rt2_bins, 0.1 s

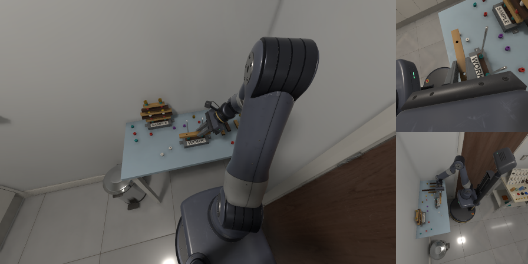R 421 24 163, 6 70 -71, 100 -8 0, 19. Base. Head -14 53. Camera 13 135 719, 59 -15 -79, -25 -97 0

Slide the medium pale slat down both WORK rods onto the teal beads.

0 140 125 140 128 128 130 255 128 128 128 128 128
